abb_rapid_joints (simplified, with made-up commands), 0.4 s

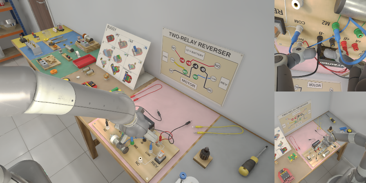R joints 70 9 61 130 -13 27 -110, 536 -76 914, 39 2 -92, -12 99 -3, 16, tips 0 -21 157, 30 125 157, 0 18 160, -30 125 157. Torso joints 649. Base. Camera 212 -388 1553, 52 54 -66, 70 -72 -3
MoveAbsJ [70.1,8.8,60.7,130.3,-12.9,26.7,-110.3], v10, fine, tool0;
g_MoveTo 15.7;
Set_thumb [0.0,-21.1,157.3];
Set_index [30.3,124.9,156.8];
Set_middle [0.0,17.9,160.1];
Set_ring [-30.3,125.1,156.6];
Set_torso [649.5];
Set_base [0.0,0.0,0.0];

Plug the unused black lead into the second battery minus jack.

MoveAbsJ [60.8,13.7,54.7,122.0,-25.0,43.0,-106.8], v100, fine, tool0;
g_MoveTo 15.5;
Set_thumb [0.0,-20.3,158.8];
Set_index [30.3,124.8,157.0];
Set_middle [0.0,18.2,159.9];
Set_ring [-30.3,125.2,156.5];
Set_base [0.1,0.0,0.0];
